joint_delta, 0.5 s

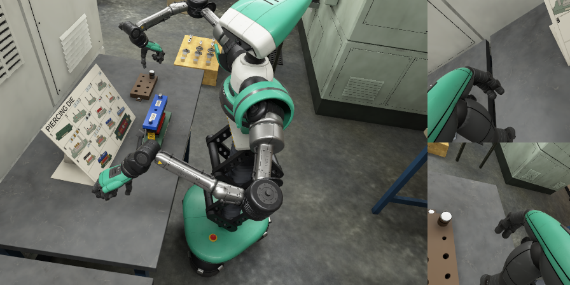R joints 128 60 -130 100 -77 115 -4, 386 -382 1053, -1 1 -100, -81 -59 0, 68, tips 15 5 124, 24 88 125, 6 89 125, -10 40 66, -22 39 59. L joints 38 74 -26 111 64 -70 29, 503 356 1045, 0 -1 -100, -100 0 0, 54, tips 15 -12 124, 24 -81 126, 6 -82 126, -10 -40 66, -21 -39 59. Torso joints 311. Base. Camera 371 937 1849, -18 -69 -70, -98 15 11

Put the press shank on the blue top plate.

R446618482497242415223499i500500500m500500500r500500499l501500499 L500500500500499500500501t500501500i500500500m500500500r500500500l500500500 B500500500
